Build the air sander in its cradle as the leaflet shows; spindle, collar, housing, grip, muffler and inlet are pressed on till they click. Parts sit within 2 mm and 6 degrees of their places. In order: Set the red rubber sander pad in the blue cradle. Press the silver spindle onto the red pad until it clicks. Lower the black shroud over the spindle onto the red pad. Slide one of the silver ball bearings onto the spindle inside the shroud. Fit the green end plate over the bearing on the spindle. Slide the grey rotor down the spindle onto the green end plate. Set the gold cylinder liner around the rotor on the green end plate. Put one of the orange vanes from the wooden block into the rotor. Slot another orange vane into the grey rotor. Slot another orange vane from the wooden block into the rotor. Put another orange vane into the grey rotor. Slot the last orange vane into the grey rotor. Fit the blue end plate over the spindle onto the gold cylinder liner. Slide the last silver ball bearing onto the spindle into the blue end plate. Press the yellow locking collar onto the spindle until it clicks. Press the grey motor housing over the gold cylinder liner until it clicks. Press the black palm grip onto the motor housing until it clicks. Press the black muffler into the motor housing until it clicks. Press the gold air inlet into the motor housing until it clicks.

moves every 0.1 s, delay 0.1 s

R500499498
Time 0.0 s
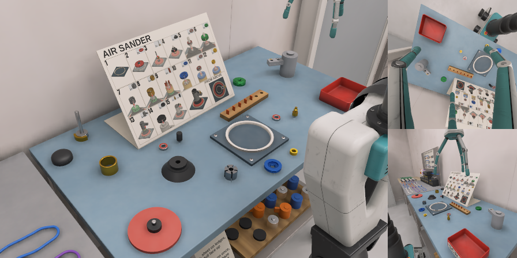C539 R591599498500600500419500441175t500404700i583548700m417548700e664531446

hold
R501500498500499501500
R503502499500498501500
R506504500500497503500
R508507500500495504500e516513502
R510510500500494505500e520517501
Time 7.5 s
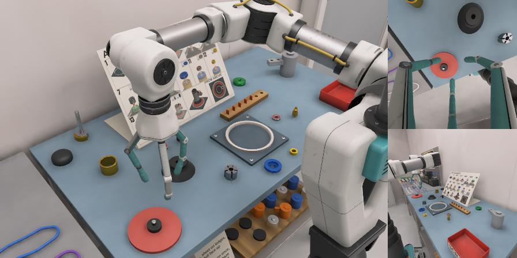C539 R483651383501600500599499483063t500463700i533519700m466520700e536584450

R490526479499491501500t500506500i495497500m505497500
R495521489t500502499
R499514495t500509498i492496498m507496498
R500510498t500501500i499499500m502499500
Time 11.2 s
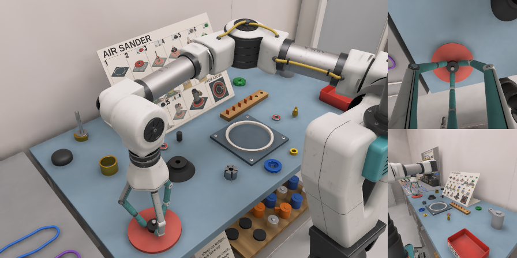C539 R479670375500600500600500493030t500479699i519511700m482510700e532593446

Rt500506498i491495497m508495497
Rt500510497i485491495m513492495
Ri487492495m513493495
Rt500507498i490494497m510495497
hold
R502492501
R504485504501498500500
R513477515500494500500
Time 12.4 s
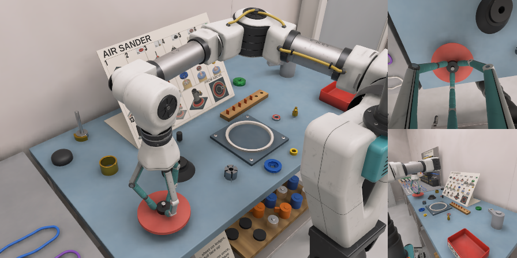C539 R489660388500600500600501509029t500479699i519511700m483510699e541588458

R545484554500479500500t500511497i485492495m514492495
R546488555500479499500i485491495
R546489555501479499500t500510497
R546491554501479499500
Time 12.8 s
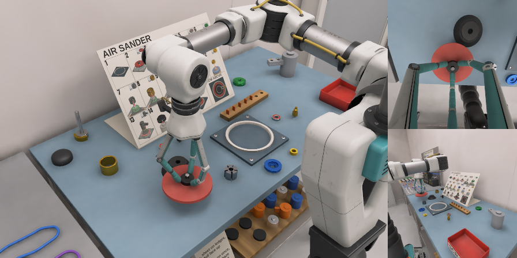C539 R503656406499600500595501532029t500480699i519511699m483510699e557588474

R546493554501479499500
R546494555500479499500
R545495555500480499500
R545496555500480499500
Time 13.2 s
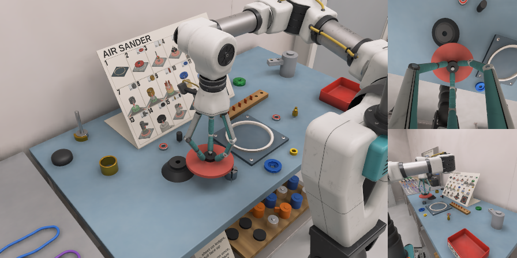C539 R517655425499600499585501553029t500480699i519511699m483510699e577589486

R545498554501479499500
R545500554501479499500
R545502554501479499500
R543504552501480500500e576509510
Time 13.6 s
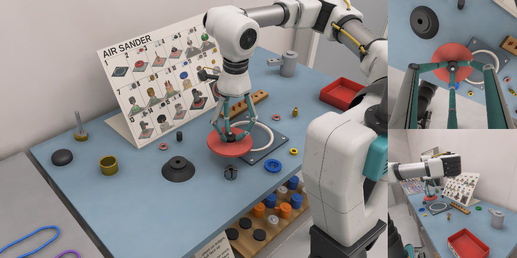C539 R530655440500600500573500569029t500480699i519511699m483510699e600592493

R540506549500481500500e571510505
R533508540500485500500e558508501
R525509530500488499500
R516510518
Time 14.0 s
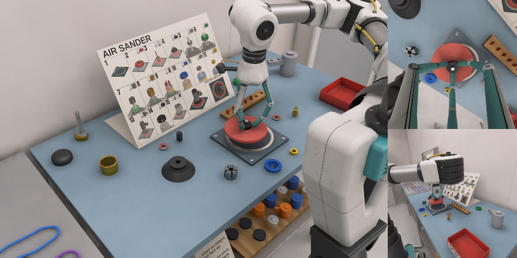C539 R541658455499600499559501581029t500480699i519511699m483510699e619595495

R508510509501496499500
R503509503
R501507501
hold
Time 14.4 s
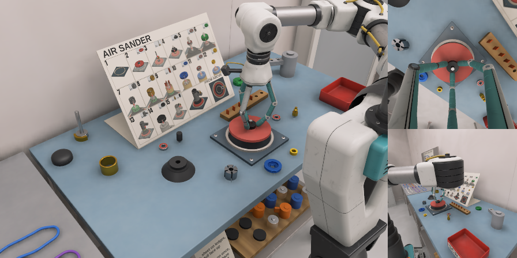C539 R543661458500600500556500583029t500480699i519511699m483510699e622596495

R500502499
R500501498
hold
hold
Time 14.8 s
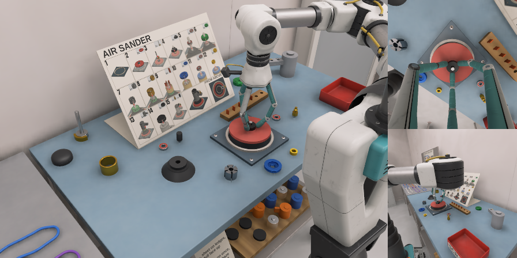C539 R543662458500600500556500583029t500480699i519511699m483510699e623597495

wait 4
R499498498
hold
Rm515493495
hold
hold
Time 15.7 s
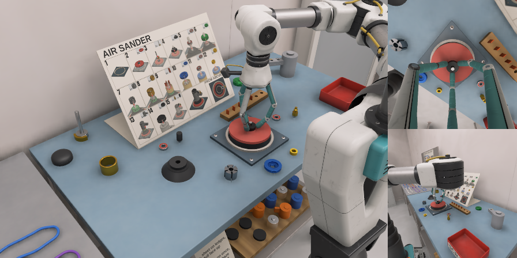C539 R543662457500600500556500583029t500480699i519511699m483510699e622597495

R500503498
R501508498
R501512498
R500512498
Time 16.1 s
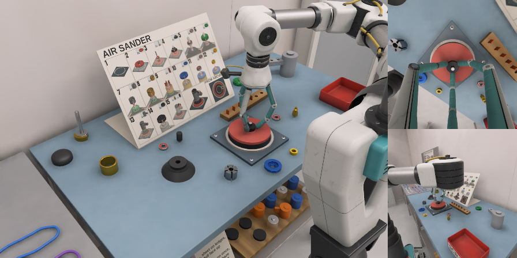C539 R543664457500600500556500583029t500480699i519511700m483511699e623598495

R500510498
R499507498
R500504498
hold
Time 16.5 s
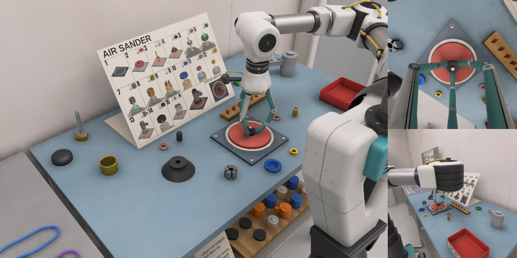C539 R543667457500600500556500583028t500480699i519511699m483511699e623600495

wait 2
Rt500507498i488494496m511494496
Rt500502499i496498499m504498499
Rt500499500i501500500m499500500
Rt500499500i501501500m499501500
Rt500498500i501501500m498501500
Rt500498500i502501500m498501500
Rt500498500i502501500m498501500
Rm497502500
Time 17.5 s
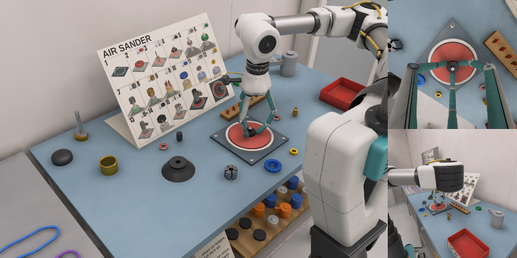C539 R543667457500600500556500583036t500476699i522513700m480512700e623600495

Rt500499500m498501500
Rt500499501
hold
Rt500499500
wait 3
R499490499
R499480499t500502500i497498500m502498500
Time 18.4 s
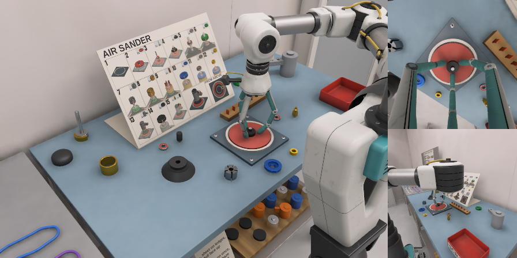C539 R543667457500600500556500583039t500474699i523513700m478513700e623600495

R498465503500498500500t500504500i495497500m504497500
R496455508500495500500m504497500
R492450519500489500500t500504500i495497500m504497500
R488450530500484500500t500504500m504498500
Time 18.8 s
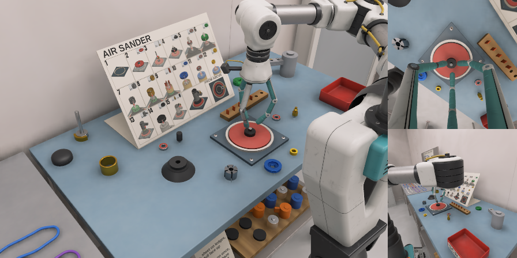C539 R542653461500600500550500586027t500479699i517509700m483510700e622594495

R485455539500480500500t500500501i499500500m501500500e499482499
R483460544500477500500t500507498i490494497m510495497e496485499
R483466546501476500500t500502500i499500500m501500500e494487499
R482470546501475500500t500506498i493496498m507496498e492482498
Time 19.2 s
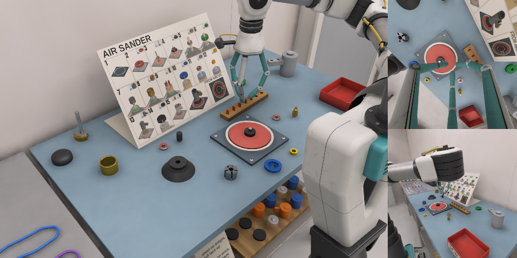C539 R536641475500600499528501596016t500484699i511507699m488507698e620589494

R482474546501476500500t500498501i505503501m496502501e493478497
R482477546501476500500m497501501
R482479547501476500500
R483481547501475500500
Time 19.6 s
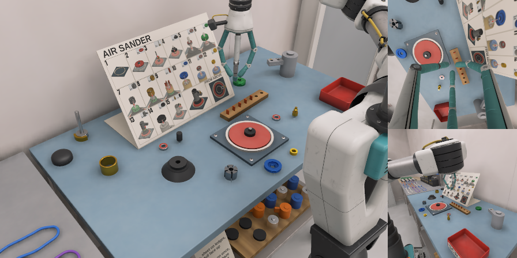C539 R531634488500600500505500600021t500483699i515508699m486508699e617583494

R482482547500475500500e484490498
R483482546501475500500e481485497
R483483546501476501500e481483496
R483484544501476501500
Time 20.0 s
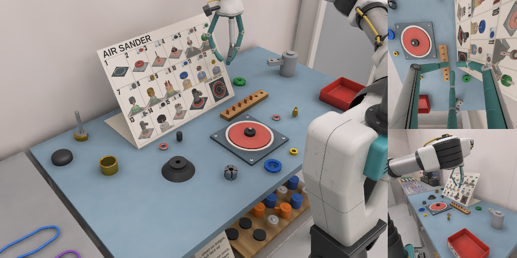C539 R525629504501600499478501597021t500483699i515509699m486508699e610579493

R485487539501479501500
R488490531501483500500
R492494520501489500500
hold
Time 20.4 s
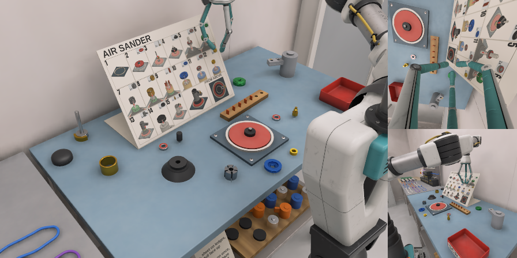C539 R521626515500600499459501591021t500483699i515509699m486508699e604576491

hold
hold
hold
hold
R500498498 B500502500
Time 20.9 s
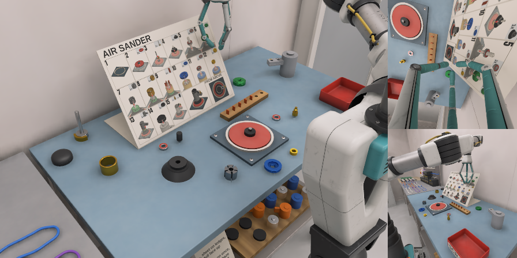C539 R520626516500600500457500590021t500483699i515509699m486508699e603576491

B499509501
B498518502
B497528503
B497537504
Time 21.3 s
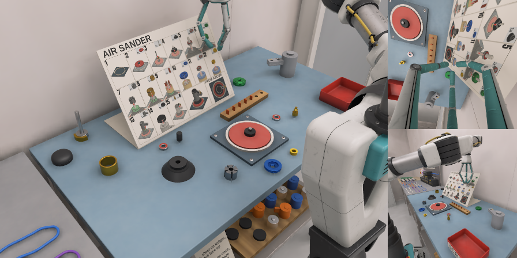C539 R517626513500600499457501590021t500483699i515509699m486508699e596576487

B496546505
B495552506
B494558507
B494562508
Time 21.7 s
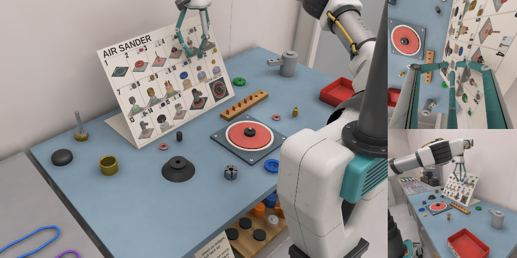C539 R498626497500600500455500589021t500483699i515509699m486508699e577576472

B493565508
B493568508
B493569508
B494568508
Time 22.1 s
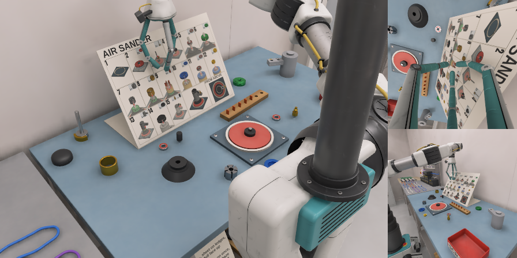C539 R473626476500600500453500588021t500483699i515509699m486508699e553576452

B494566508
B494563508
B494558507
B494552506
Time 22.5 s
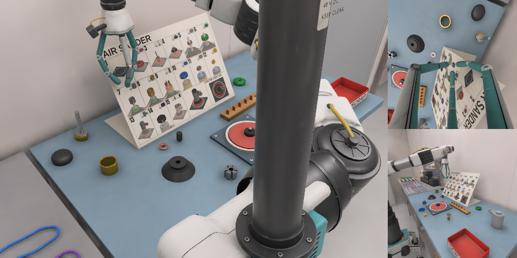C539 R449626454500600500451500587021t500483699i515509699m486508699e531576434

B495546505
B497538505
B498529504
B498519502
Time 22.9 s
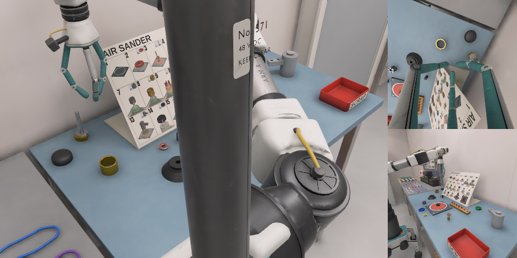C539 R434625440500600500449500586021t500483699i515509699m486508699e518576422

B499510501
hold
hold
hold
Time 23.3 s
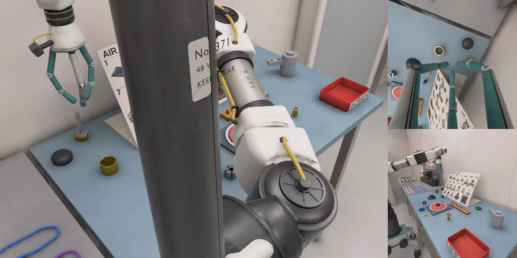C539 R431626437500600500449500586021t500483699i515509699m486508699e516576420

hold
hold
hold
hold
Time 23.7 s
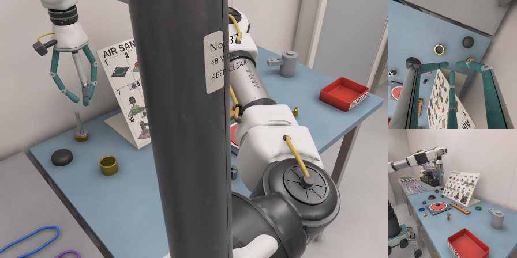C539 R431626438500600499449500586021t500483699i515509699m486508699e516576420

hold
hold
R495501508
R489504519
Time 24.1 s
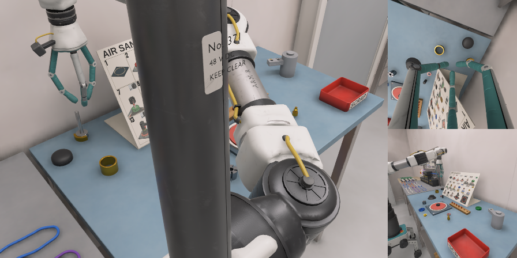C539 R430626438500600500449500586021t500483699i515509699m486508699e515576420

R480511534
R475518545
R473527548501499500500
R475534545
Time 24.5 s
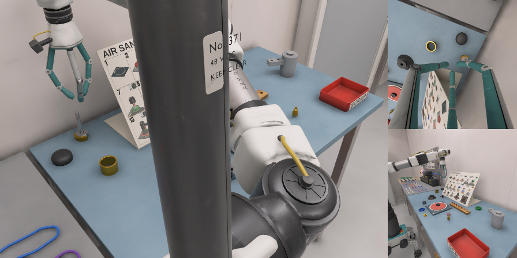C539 R424631450500600499449501586021t500483699i515509699m486508699e504578417

R481535534
R488533522
R494526511
R498520504
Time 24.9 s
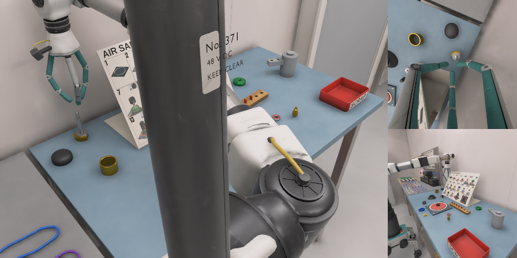C539 R418643460500600499448501586021t500483699i515509699m486508699e494583414

R499513501
R500508499
R500505498
R500503498
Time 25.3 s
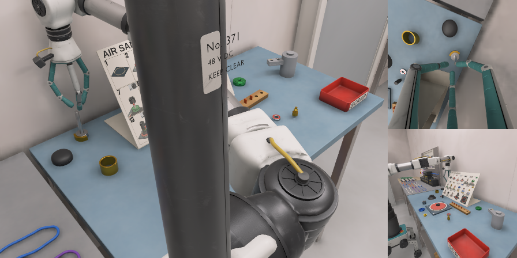C539 R418646460500600500449500586021t500483699i515509699m486508699e494585414

hold
hold
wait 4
R501498497
hold
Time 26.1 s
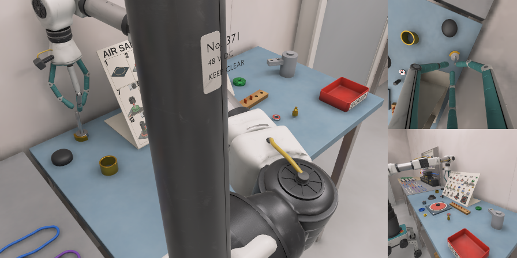C539 R418646460500600500448500586021t500483699i515509699m486508699e494585414

hold
hold
R500499498
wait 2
R498501499
R496504500
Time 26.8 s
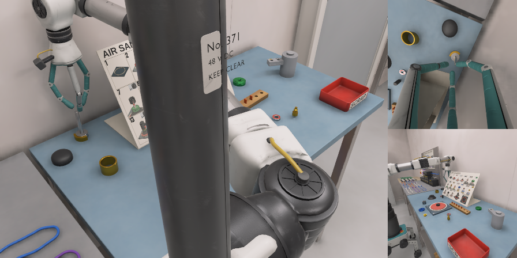C539 R418646460500600500448500586021t500483699i515509699m486508699e495585414

R494506500
R494508501
R495511501
R497517500
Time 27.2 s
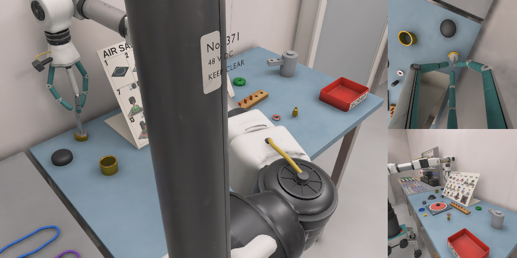C539 R416648461500600500449500586021t500483699i515509699m486508699e491587413

R498525499
R500531498
R500533498
R501530498t500502500i499499500m502499500
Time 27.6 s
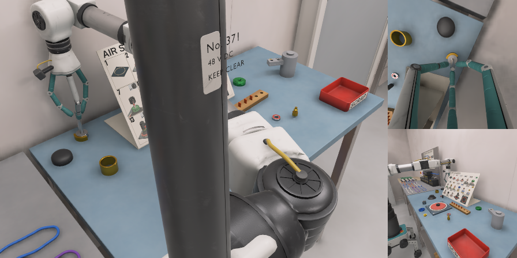C539 R415657461500600500448500586021t500483699i515509699m486508699e492591414

R500524498t500504500i497498500m504498500
R500516498
R500509498t500504500i497498500m504498500
R501504498t500504500i497498500m504498500
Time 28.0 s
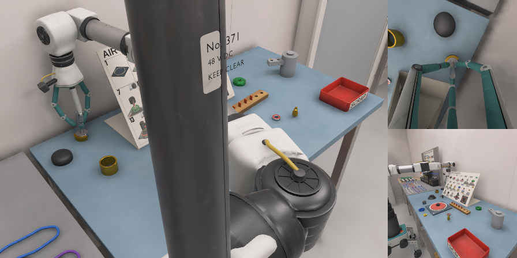C539 R415664461500600500448500586014t500486699i512507699m489506699e492595414

Rt500504500i497498500m504497500
Rt500504501i497498501m500499500
Rt500501500i499500500m502498499
Rt500504498i494497497m508495497
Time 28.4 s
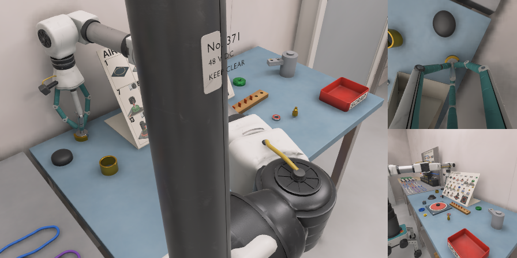C539 R415665461500600500448500586010t500490700i510506700m490506700e492595414

Rt500508496i489494495m514492495
R500499498t500507497i491495496m511494496
R500497497
R501491495500501500500
R504484491500504500500i491495497
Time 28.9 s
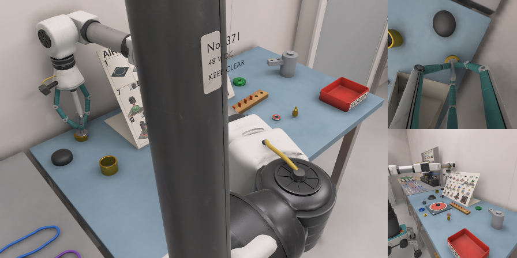C539 R416665461500600500449500586007t500490699i510506699m492505700e493595415

R514476480500512500500m510494496
R526472466500522500500t500508497i489494496m511493495
R538472455500532500500t500509497i487493495m513492495
R547473449500540500500i487492494m513492494
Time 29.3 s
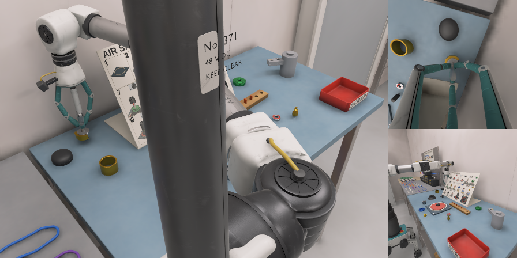C539 R422658453500600500466500594007t500490699i510505699m492505700e505591420

R553476450499546500500
R557478453499549500500
R559481461499551500500e565493506
R560482468499551500500
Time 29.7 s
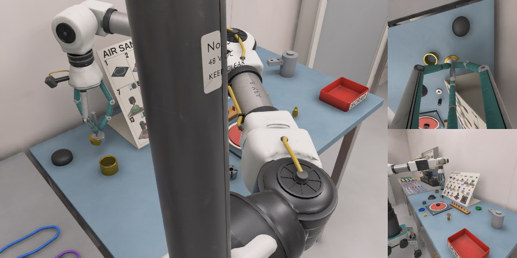C539 R442651438499600501524499597007t500490699i509505699m492505699e527588424

R560484476499552500500
R561485483499552499500
R561487490499552499500
R561488496499552499500
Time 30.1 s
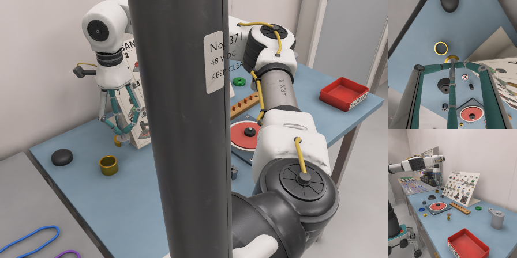C539 R459647434500600501567500574007t500490699i509505699m492505699e546587424

R561489502499551500500
R561489506499551500500e557503486
R561490511499551500500e554502484
R561490514500552499500
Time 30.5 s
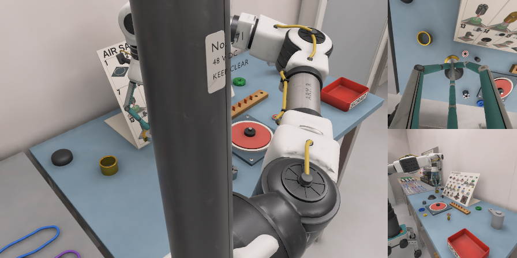C539 R481644437499600500598501520007t500490699i509505699m492505699e565588420

R561492517500552499500
R562493519500552499500
R562493521500551500500
R562494521500551500500
